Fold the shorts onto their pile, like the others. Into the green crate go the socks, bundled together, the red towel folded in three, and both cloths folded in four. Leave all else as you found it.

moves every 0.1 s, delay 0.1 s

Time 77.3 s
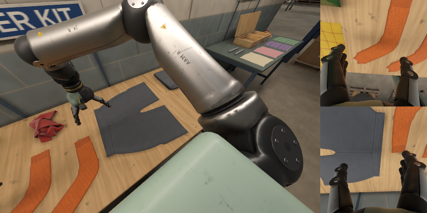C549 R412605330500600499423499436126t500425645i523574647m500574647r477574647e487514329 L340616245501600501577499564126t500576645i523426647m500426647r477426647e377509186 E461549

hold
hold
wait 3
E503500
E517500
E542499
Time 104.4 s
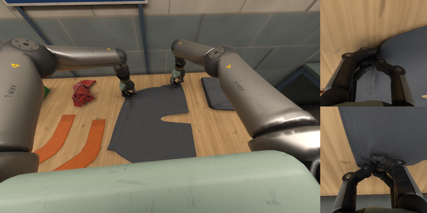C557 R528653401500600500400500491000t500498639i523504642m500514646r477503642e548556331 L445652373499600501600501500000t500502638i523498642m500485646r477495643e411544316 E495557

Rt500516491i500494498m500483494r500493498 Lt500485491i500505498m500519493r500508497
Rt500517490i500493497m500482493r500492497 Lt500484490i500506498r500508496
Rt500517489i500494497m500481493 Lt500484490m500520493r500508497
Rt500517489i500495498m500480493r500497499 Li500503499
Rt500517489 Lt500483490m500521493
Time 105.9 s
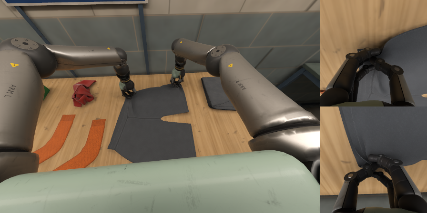C557 R528652400500600500400500491000t500502639i523497640m500516647r477495640e548555331 L445651372499600500600501500000t500499639i523505640m500484648r477502641e411544315 E495557

R501475492t500516489r500499499 L500485495i500502500m500526490r500505498
R501473490i500498499 L501482494m500526489
R501474488m500475490 L501483494t500486490i500502500m500527489
R501475488t500515490i500497499r500499500 L500484494t500485490r500503499
R501476488 L500484493r500503499
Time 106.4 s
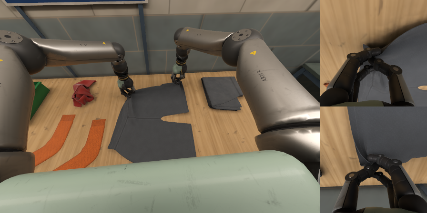C557 R528639397500600500400500491000t500504638i523496641m500517648r477494639e558545331 L445644370499600501600501500000t500496638i523507640m500483649r477506640e408539314 E495557

R501475487m500474490 L500484492
R501476485r500499500 L500484491i500501500m500528489
R501477484t500515489 L500485490m500528488r500502499
R501478484t500516489i500496498m500473489e509480495 L500486490i500502499
R500478483e507477494 L500486490t500484489m500529488
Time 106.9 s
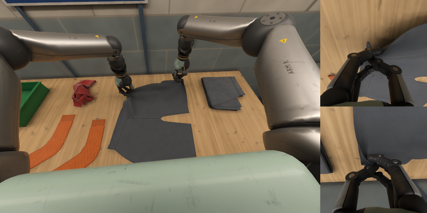C557 R528626390500600501400500491000t500504638i523496641m500517649r477493640e567535329 L445636366499600501600501500000t500496638i523508640m500483649r477508640e404534311 E495557

R500478483r500499500e507480494 L500487489
R501479481e508483494 L500487488
R501481482e507482493 L500487489r500501500
R500485486m500472489 L500490491
R500491490 L500494494
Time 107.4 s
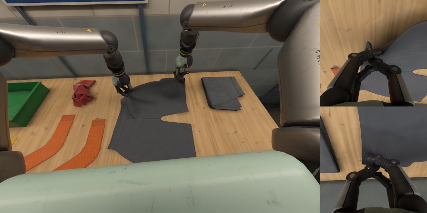C557 R529616381500600501400500491000t500506638i523492639m500518649r477492640e574523325 L445629361499600501600501500000t500495638i523509639m500483650r477508640e401530308 E495557

R500496495 L500498497r500502499
Rr500499500
hold
Rm500471488 L500499498
Rt500515490
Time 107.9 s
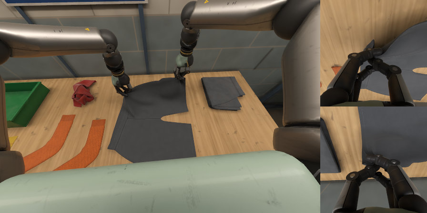C557 R529614380500600500400500491000t500506638i523492639m500518649r477491640e575521324 L445628360499600500600501500000t500495639i523509639m500483650r477510639e400529308 E495557

R500499498
Ri500499500
R499499499t500515489r500499500
Ri500499500m500470488 Li500501500
R500499499i500499500
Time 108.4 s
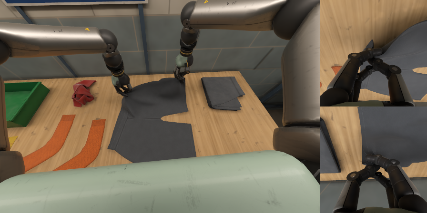C557 R528614380500600500400500491000t500506638i523491639m500518650r477490640e575521324 L445628360499600500600501500000t500495639i523509639m500483650r477510639e400529308 E495557

hold
Rt500516489i500499500 Lt500484489m500530487
R500497496 L500498498
R500493492502500500500m500469487r500499499 L500497497502500500500
R501488487504500500500t500517488i500499500m500468487 L500494495503500500500i500501500m500531487
R501482481505500500500i500498500r500498500 L501491493505500500500t500484488
R500479477505500500500m500467487e515483488 L501490492506500500500r500501500
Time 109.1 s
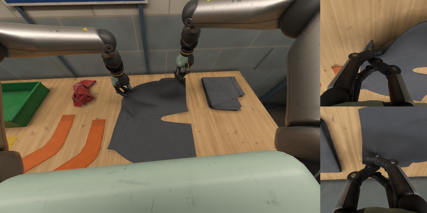C557 R529612377500600503400500491000t500507639i523490639m500519650r477489639e579519322 L445627359499600503600501500000t500495639i523510639m500483650r477510639e398528306 E495557

R500479476505500500500t500518487m500466486r500498500e512478485 L500490492506500499500
R500479477506500500500i500498499e512480485 L500491492506500499500t500483488
R500479477506500500500 L499491492506500500500
R500479477505500500500m500465486 L500490493506500500500
R501479478505500500500r500499500 L501491493506500500500i500501500m500532487r500501500
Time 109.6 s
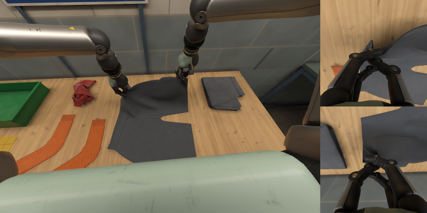C557 R528600366500599514400501491000t500507641i523488639m500519651r477487639e588509314 L446622356500599514600500500000t500495639i523511639m500482650r477511639e392525302 E495557

R501479478506500500500e507480483 L500491492506500500500
R501480477506500500500t500519485e505478481 L500490492505500500500t500482487i500502499m500533486
R500482479504500500500 L500491493505500500500r500501500
R500488486503500500500 L500495495m500534486
R500493493 L500498498502500501500i500501500r500502500
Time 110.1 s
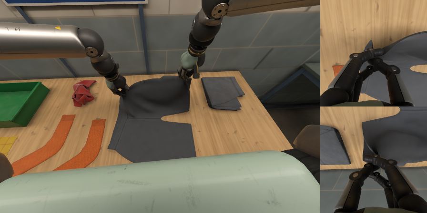C557 R529589355499597525400502491000t500507641i523487639m500519652r477487639e594501306 L446617353500597525600500500000t500494640i523512639m500482651r477512639e387523298 E495557

L500499500t500481486i500502500m500535485
L500499499500500500500
Lm500536485
hold
Lr500501499
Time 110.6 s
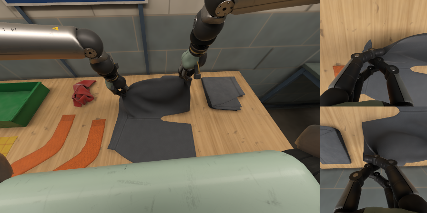C557 R529588353499597526400502491000t500507641i523487639m500520652r477486639e594500304 L445617352499597526600501500000t500494641i523514639m500481652r477514639e387523297 E495557

Lt500480485
hold
hold
B498500500
B490501500
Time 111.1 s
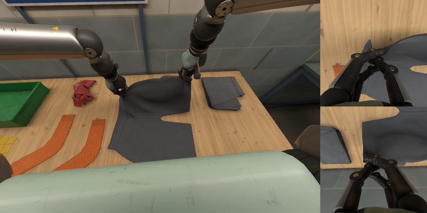C557 R529588353500597526400502491000t500507640i523487639m500520652r477486639e594500304 L445617352499597526600501500000t500494641i523514639m500481652r477514638e387523297 E495557

Lm500537484 B476502500
L500497496 B462503500
B451503500
B444504500
B442505499
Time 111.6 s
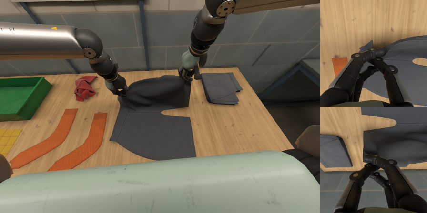C557 R529588352500597526400502491000t500508640i523487639m500520652r477486639e595500302 L446617351499597526600501500000t500493641i523514639m500481652r477514638e387523295 E495557

B444504499
B450503500
B460503500
B473502500
B487501500
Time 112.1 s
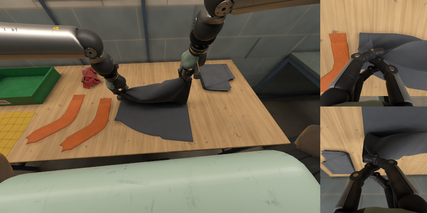C557 R529588354499597526400502491000t500508640i523487639m500520652r477486639e594500306 L445617353499596526600501500000t500494642i523514639m500481652r477514638e387523299 E495557

hold
hold
hold
hold
hold
